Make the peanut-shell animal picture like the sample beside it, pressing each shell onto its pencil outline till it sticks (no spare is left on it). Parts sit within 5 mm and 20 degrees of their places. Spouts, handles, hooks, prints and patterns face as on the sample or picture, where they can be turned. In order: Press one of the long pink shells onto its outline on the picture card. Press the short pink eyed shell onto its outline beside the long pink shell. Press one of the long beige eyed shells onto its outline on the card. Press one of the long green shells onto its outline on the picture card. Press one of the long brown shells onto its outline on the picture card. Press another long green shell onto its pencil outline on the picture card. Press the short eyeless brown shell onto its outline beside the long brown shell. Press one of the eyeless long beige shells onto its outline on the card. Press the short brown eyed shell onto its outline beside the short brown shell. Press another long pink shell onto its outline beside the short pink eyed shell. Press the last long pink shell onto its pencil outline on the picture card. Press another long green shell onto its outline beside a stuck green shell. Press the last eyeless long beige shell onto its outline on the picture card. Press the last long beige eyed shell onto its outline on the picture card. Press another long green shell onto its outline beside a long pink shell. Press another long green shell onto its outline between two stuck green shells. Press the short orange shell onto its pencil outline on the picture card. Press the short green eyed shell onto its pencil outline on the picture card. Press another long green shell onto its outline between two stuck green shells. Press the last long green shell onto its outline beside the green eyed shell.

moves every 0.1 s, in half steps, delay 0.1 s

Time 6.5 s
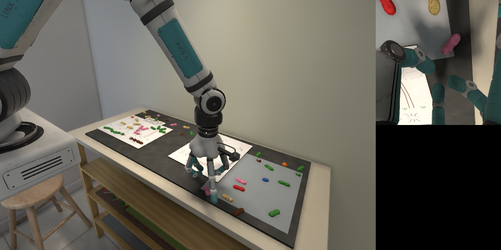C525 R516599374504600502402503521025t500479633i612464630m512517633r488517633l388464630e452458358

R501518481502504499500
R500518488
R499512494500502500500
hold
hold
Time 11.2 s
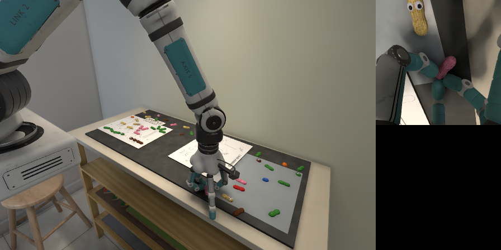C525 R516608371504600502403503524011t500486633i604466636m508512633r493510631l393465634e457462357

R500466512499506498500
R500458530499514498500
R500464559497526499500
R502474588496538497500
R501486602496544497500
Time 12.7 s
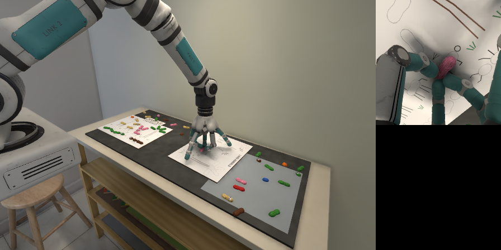C525 R519604422505599491449510585011t500486633i604466637m508512633r493510631l396466636e455471385

hold
hold
R495504498500498500500
R492510498
R493512499500498500500
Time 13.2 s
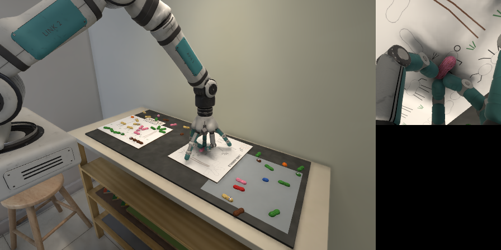C525 R518605422505600492449510585011t500486633i604466637m508512633r493510631l396466636e455472385

R497508499
R499504498
R499502498
hold
R499500498
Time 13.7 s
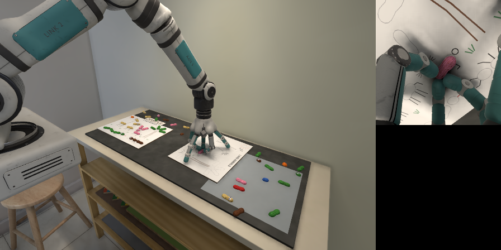C525 R518607422505600492448510585011t500486633i604466637m508512633r493510631l396466636e455472385

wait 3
Rt500501500m500499500
Rt500499500m500501500
Rm501501500r499501500
Rt500498500
Rt500496500i504499497m502503500r497504501l496499497
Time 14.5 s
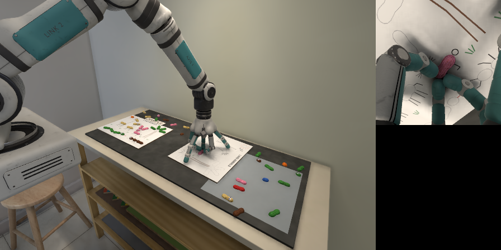C525 R518607422505600492448510585012t500486633i604466637m509512633r493510631l396466636e455472385

Ri506498495m502502500l494498495
Ri507498494l493498495
R499496498i506498495l495499496
Rl497499497
R499494498
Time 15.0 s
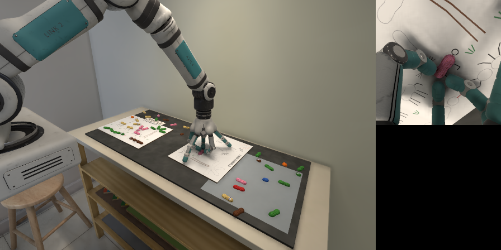C525 R518606422505600492448510585020t500482633i611464630m511514633r490514632l388464630e455472385

R499490498i501500499l498499498
R498486496l498499498
R498486488496500497500l496499496
R498486476493500495500l499500499
R496492472l499500499
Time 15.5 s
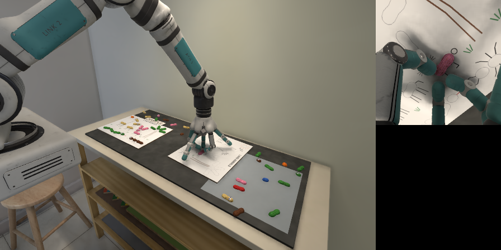C525 R518604420506599490448512585020t500482633i613464629m511514633r490514633l388463629e453470384

R497498474
R500500484
hold
hold
hold
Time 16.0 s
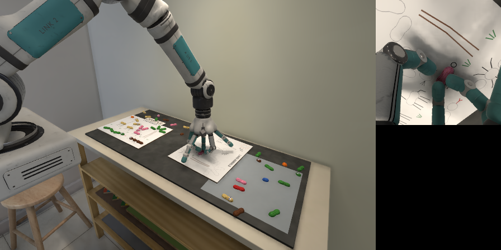C525 R517604416507599488448514585020t500482633i613464629m511514633r490514633l387463629e453469383

R499502498
R498504496
R501508497
R499508498
R499508498
R498508496r499501501
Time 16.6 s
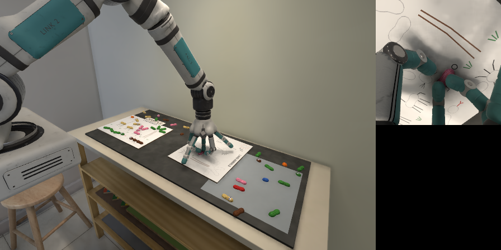C525 R517605416507599489448514585019t500482633i613464629m511514632r490514632l387463629e454470383

hold
R498506496
hold
Rm500502502r498503503
R498504496
R498496496
R499486498m500503502r498503504
R500474513499504503500m500502501r498503503
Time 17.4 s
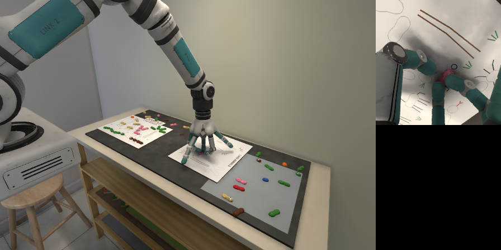C525 R517604416507599489448513585021t500482633i613464629m511515633r489515633l387463629e454469383

R503468535500508504500m500500499r501500500
R508474569500516509500m500499499r501499498
R510484597502524512500
R512494614504528516500
R514498618506530515500
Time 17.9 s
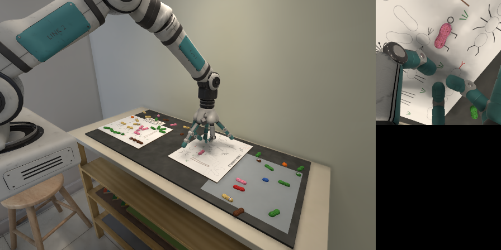C525 R520599436496599489463508592021t500482633i613464629m511515633r489515633l387463629e456479391

R514500613508528514500
R512500605508526514500
R508500578508520510500
R505502550506512506500
R504498523504506503500
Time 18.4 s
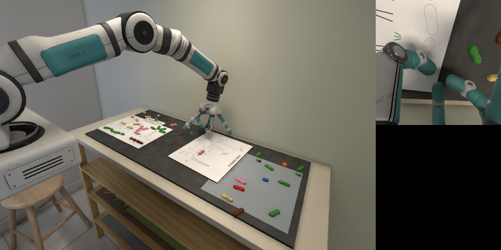C525 R522600461484599496482501598021t500482633i613464629m511515633r489515633l387463629e461499401

hold
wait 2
R499498498
hold
R499500498
R500506500
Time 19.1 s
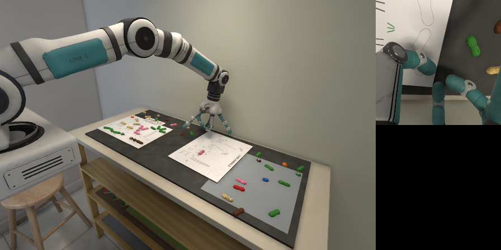C525 R522600462483599497483500598021t500482633i613464629m511515633r489515633l387463629e461500401

R500514500
R500520500
R499520498
R499514498
R498508496
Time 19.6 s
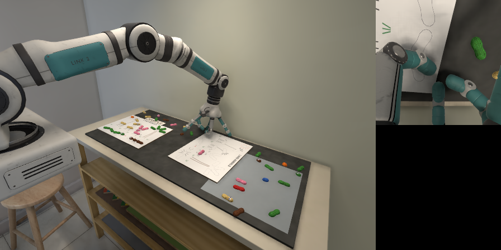C525 R523605462483599497483500598021t500482633i613464629m511515633r489515633l387463629e462504402

R497502495
R494498489
R491498484
R487498480l501500501
R484498479
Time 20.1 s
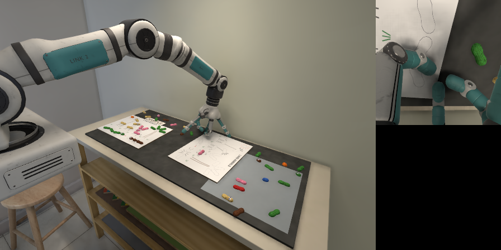C525 R521605460484599497482500598021t500482633i613464629m511515633r489515633l386464628e461500401

R487498480
R491498484
Rl503498502
R497500495
hold
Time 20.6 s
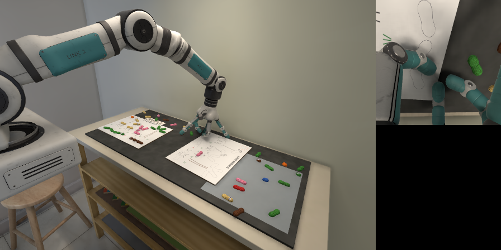C525 R519605457484599497482500598021t500482633i613464629m511515633r489515633l386464628e461496399

Rl503498502
R497498499
Rl504499503
R499498498
hold
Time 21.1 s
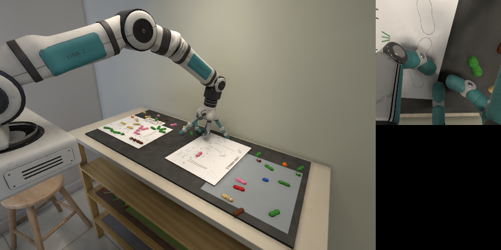C525 R519605457484599497482500598021t500482633i613464629m511515633r489515633l387462629e461496399

Rl503501502
hold
Rl502501502
R499496498l501501501
R500488500
R500480500l502501502
R501474502l499500500
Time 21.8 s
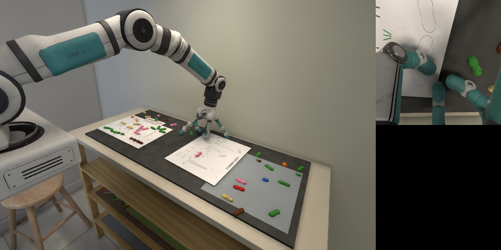C525 R519604457484599497483500598021t500482633i613464629m511515633r489515633l389463630e460495399

R497474506500504500500l498500499
R484482516502510499500
R462490530501520497500
R437492552500532496500
R419494569499542494500
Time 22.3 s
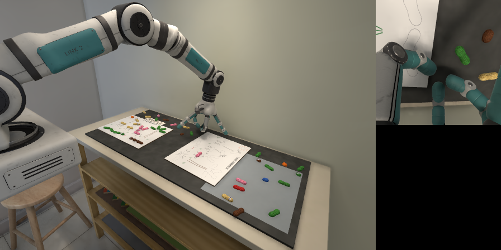C525 R514600462485599499494500600021t500482633i613464629m511515633r489515633l387463629e456490401

R410496577501548493500
R408498578501550493500
R409498579499550494500
R411498578499550494500
R411498578497550495500
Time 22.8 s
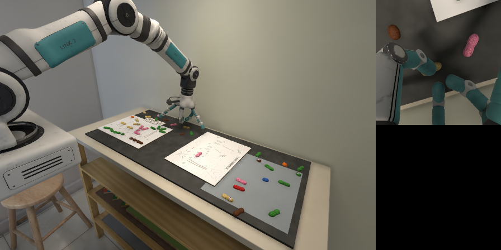C525 R490599484492600503538500592021t500482633i613464629m511515633r489515633l387463629e442487411

R410498577497550495500
R410498577497550495500
R411500578497550495500
R414508577495548496500
R428516564496542497500
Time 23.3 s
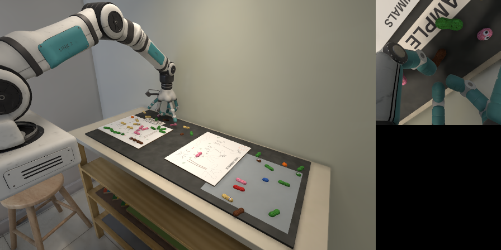C525 R466600506499600501576500566021t500482633i613464629m511515633r489515633l387463629e429495422

R451524543499528498500
R474522523502516499500
R490510508
hold
hold
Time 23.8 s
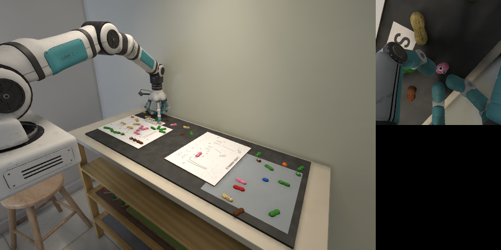C525 R457605515500600500587500550021t500482633i613464629m511515633r489515633l387463629e426502426

hold
hold
hold
R503498496
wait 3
R503500496496518502500
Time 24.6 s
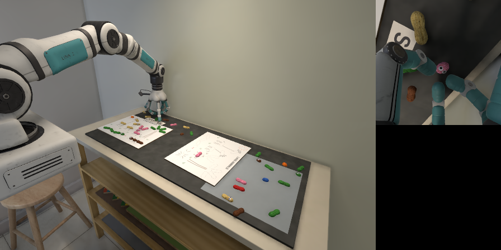C525 R457605515500600500586500550021t500482633i613464629m511515633r489515633l387463629e426502426

R504504495495534503500
R505506497496540502500
R505506497496538502500
R504508495496526502500
R503510496498512501500
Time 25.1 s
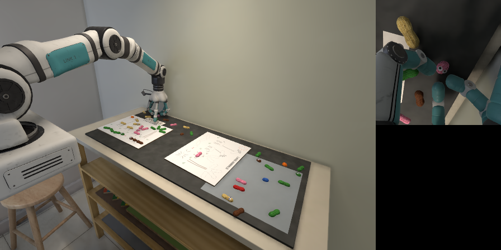C525 R458607515498600497597503523021t500482633i613464629m511515633r489515633l387463629e427508427

R501508497500504500500
R501504497
hold
R501500497
hold
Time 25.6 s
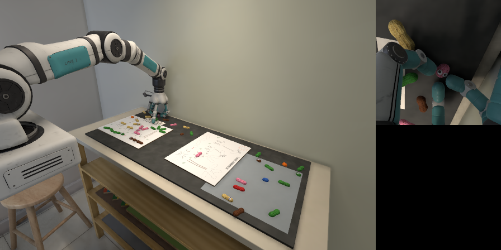C525 R458609515497600496598503520021t500482633i613464629m511515632r489515633l387463629e427509427

hold
Rt500502500m499499500r501499500
Rt500505500m498496500r503496500
hold
Rt500501499m500499500r500499499
Rt500502499i497501503m499499499r501499499l502501502
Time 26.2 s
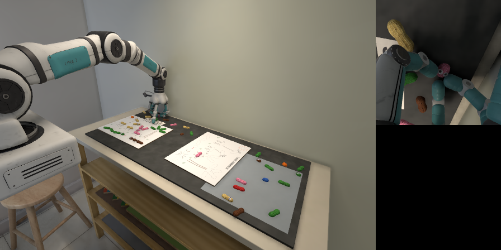C525 R458609515498600496598503520014t500486633i613464629m509512633r492512632l387463629e427509427

Ri496501503m499498499r501499499l503501503
Rt500502499i496501504l504501503
Ri495501504l503501503
Rl502501502
Ri495502504l504501503
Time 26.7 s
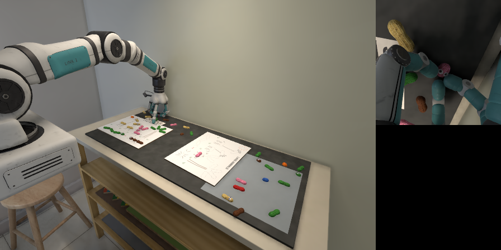C525 R458609515497600496598503520013t500486632i609465633m509512633r492511631l391464632e427509427

Rl502501501
R500496496
R500490496i496501503l504501503
R502480495
R509466484
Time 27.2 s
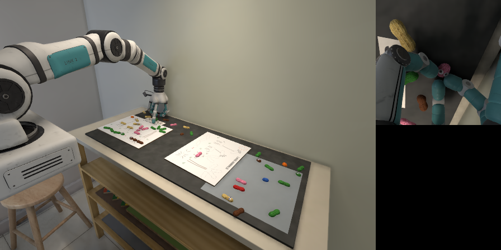C525 R458607514497600496598503520013t500486632i605466636m509513633r492511631l394466635e427508427

R520456466501498502500
R540460435501494502500
R557474408501490502500
R567486393499490503500
R569494389499490503500
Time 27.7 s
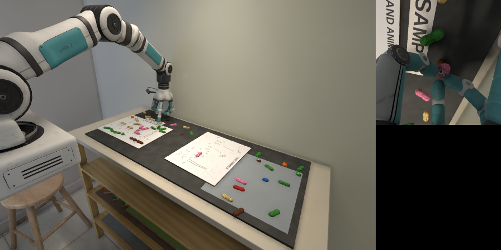C525 R470599496496600497597505526013t500486632i604466636m509513633r492511631l396466636e433488417

R568498387499490503500
R567498388499490503500
R568498390499490503500
R569498389498490501500
R569498389500490500500
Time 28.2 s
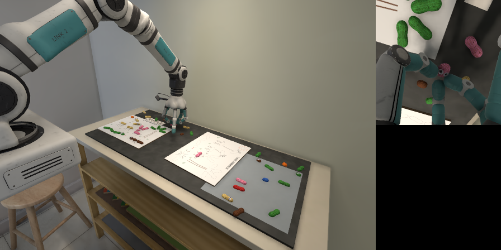C525 R488599466494600497593507535012t500486632i604466636m509513633r492511631l396466636e442476403

R567498388501490502500
R567498388499490503500
R569498389498490501500
R569498389498490501500
R568500390498490501500t500501500i499500501m498497498
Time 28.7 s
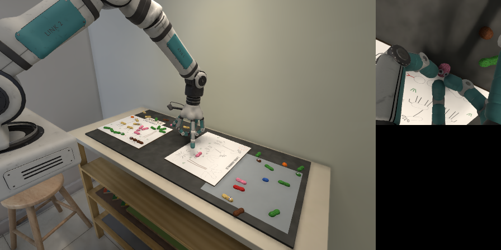C525 R506599436493600496590508544012t500486632i604466636m509513633r492511631l396466636e451471389

R567506393498490501500
R562512400498490501500
R544518426498494501500
R527518453498496501500
R512512480
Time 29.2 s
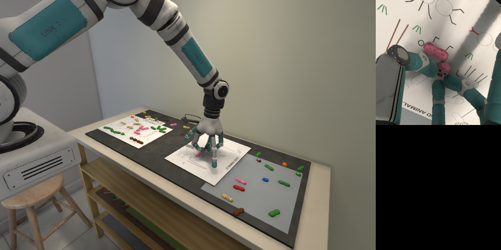C525 R520603414491600495586510550012t500486633i603466637m508512633r492511631l396466636e459473380

hold
hold
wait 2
R499498498
R497498499
hold
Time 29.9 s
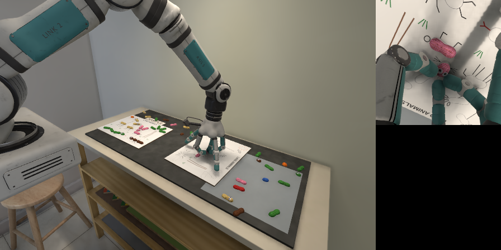C525 R520604413492600495586510550012t500486633i603466637m508512633r492511631l396466636e459473379

hold
Rt500503498m500498499
hold
hold
R504504500502498499500
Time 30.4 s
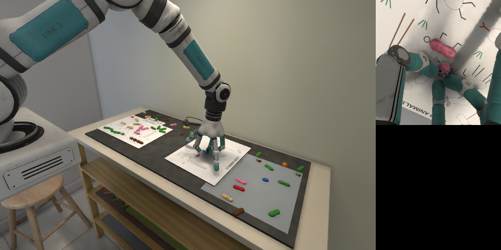C525 R520604413492600495586510550012t500486633i603466637m509513633r492511631l396466636e459473380

R509510500502496499500
R506512499
R502510499
R499506498
R499502498
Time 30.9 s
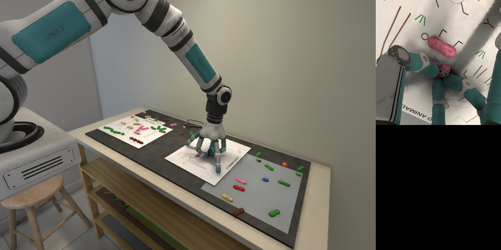C525 R522607413492600495585509552012t500486633i603466637m509513633r492511631l396466636e461475380

hold
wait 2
Rt500501499m500498499
Rt500499500m500499500
Rm500501500r500501500
Rt500499500m500501500r499501500
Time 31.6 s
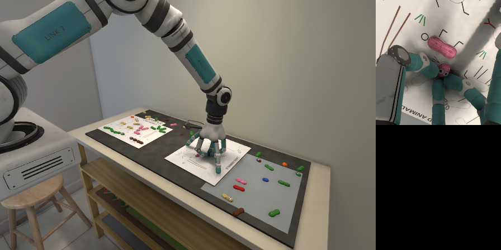C525 R522607413492600495585509552013t500486633i603466637m509512633r492511631l396466636e461475380

Rt500497500i502499499m501502500r498502500l498500499
Rt500496500i505498496m502502500r498503501l495499496
Rt500497500i507498494r498503501l494498495
Ri506498495l494498495
R499496498i505499496
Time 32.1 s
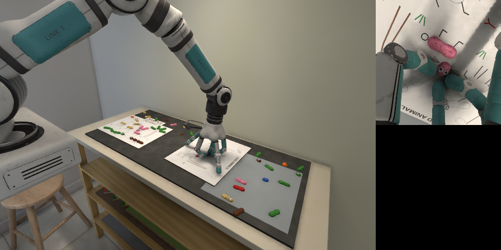C525 R522607413492600495585509552019t500482633i608464633m511514633r490514632l391465633e461475380

R499494498i503499497
R499492498l499500499
R497490499
R494486501497500504500i503499497
R486486503495500507500l498499498
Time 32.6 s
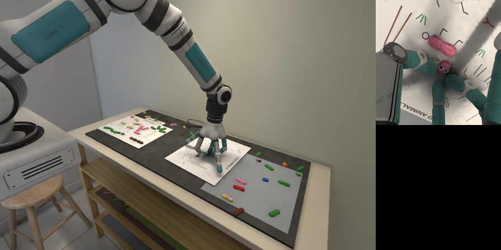C525 R522605413492600495585510552020t500482633i610464632m511515633r490515632l389464631e460474380

R481490503
R481496503499498503500
R488498502l499500499
R493498499
R497498499
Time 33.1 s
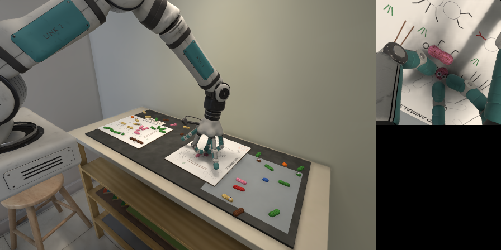C525 R518604414488599493584514552020t500482633i612464630m511515633r490515632l387463629e459474381

hold
hold
R495500496
R493502492
R493504492
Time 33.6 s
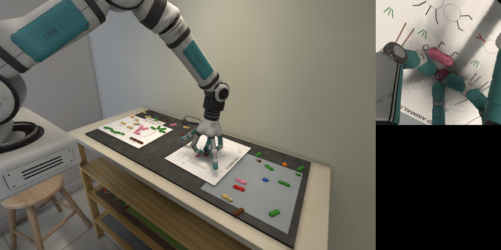C525 R517604414488599493584514552020t500482633i612464630m511515633r490515632l387464629e459473380

R496506493
R498508496
R499506498
R497506499
R497508499m500501501
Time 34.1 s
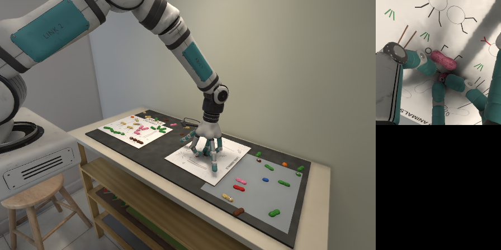C525 R517605413489599493584513552019t500482633i612464630m511514632r490514632l387464629e459474380

Rr500501501
Rm500502502
R496506497r500502502
Rm500503503
R496504497r500502503
R496498497
R497488495m500504503r500503503
R500476484500496500500m500503503
